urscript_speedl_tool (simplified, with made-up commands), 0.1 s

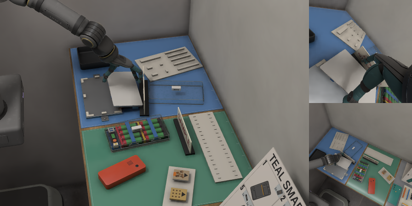R -102 988 1249, -12 99 -2, 97 12 21, 81, tips 13 -18 99, 17 95 102, 4 98 101. Base. Camera 1043, 1 66 75, 100 -1 0

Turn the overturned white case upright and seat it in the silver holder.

speedl(in_tool([-0.002, 0.008, 0.050, 0.00, 0.00, 0.00]), a=5)
rq_move(1)
set_thumb([0.000, 0.000, 0.000])
set_index([0.000, 0.000, 0.000])
set_middle([0.000, 0.000, 0.000])
set_base([0.000, 0.000, 0.00])
